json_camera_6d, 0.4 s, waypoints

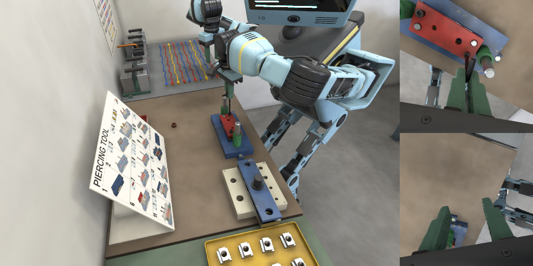R 57 -338 1080, 6 75 65, 75 -47 47, 44. L 116 -150 935, 11 74 67, -46 -56 69, 5. Camera 681, -7 -75 -66
{"right": {"position": [0.057, -0.338, 1.080], "rotation": [-0.656, -0.462, 0.596, 0.752, -0.467, 0.465], "gripper": 0.044}, "left": {"position": [0.116, -0.150, 0.935], "rotation": [-0.879, 0.382, -0.285, -0.465, -0.555, 0.690], "gripper": 0.005}}

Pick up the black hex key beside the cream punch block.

{"right": {"position": [0.057, -0.338, 1.080], "rotation": [-0.655, -0.464, 0.596, 0.753, -0.467, 0.464], "gripper": 0.044}, "left": {"position": [0.116, -0.148, 0.936], "rotation": [-0.879, 0.383, -0.285, -0.465, -0.555, 0.690], "gripper": 0.000}}
